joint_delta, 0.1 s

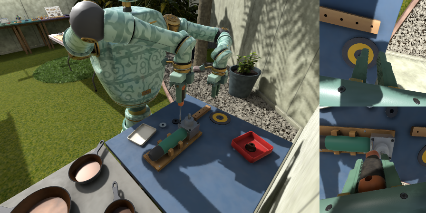R joints 120 7 -113 100 134 -81 84, 412 10 215, 1 -1 -100, -38 92 -1, 30. L joints 69 62 -74 122 109 -108 99, 391 274 114, 1 0 -100, -11 99 0, 16. Torso joints 347. Base. Camera 830 -385 585, -67 46 -58, 60 80 -5

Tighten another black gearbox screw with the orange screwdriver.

R447523559503473432255470 B500500500
